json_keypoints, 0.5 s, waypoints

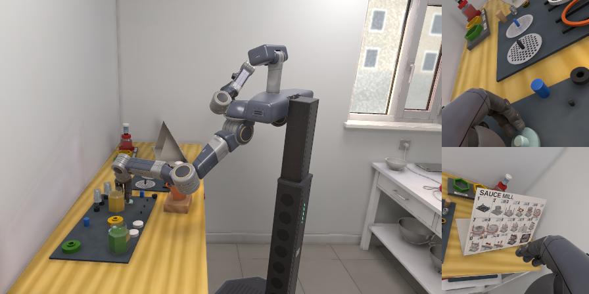R 416 -264 402, 0 0 -100, 100 0 0, 96, tips 15 -12 123, 21 106 124, 4 106 125, -13 107 122, -28 104 102. L 523 399 35, 0 0 -100, -70 71 0, 25, tips 15 -27 124, 24 -67 125, 6 -67 125, -10 -40 66, -21 -39 60. Base. Camera -525 1395 739, 48 -83 -30, -86 -51 6
{"right": {"points": [416.3, -263.8, 522.0, 358.0, -263.9, 402.2, 474.0, -263.9, 401.9], "thumb": [15.0, -12.1, 123.1], "index": [21.1, 105.7, 124.2], "middle": [4.0, 106.3, 125.3], "ring": [-12.5, 106.7, 121.6], "little": [-28.1, 104.4, 102.2]}, "left": {"points": [523.7, 398.4, 155.2, 507.6, 414.5, 35.3, 538.9, 382.8, 35.1], "thumb": [15.1, -27.1, 124.4], "index": [23.7, -66.6, 125.4], "middle": [6.1, -66.7, 124.9], "ring": [-9.6, -40.0, 66.4], "little": [-20.7, -38.8, 59.6]}, "base": [0.0, 0.0, 0.000]}

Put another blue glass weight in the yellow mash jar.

{"right": {"points": [416.4, -264.2, 522.0, 358.1, -264.2, 402.1, 474.1, -264.2, 401.8]}, "left": {"points": [523.8, 398.3, 155.7, 512.8, 409.4, 35.8, 534.2, 387.7, 35.7], "thumb": [15.2, -34.5, 124.4], "index": [23.8, -57.9, 125.5], "middle": [6.0, -59.7, 125.0], "ring": [-9.7, -40.0, 66.5], "little": [-21.0, -38.9, 59.4]}, "base": [0.0, -0.1, 0.000]}
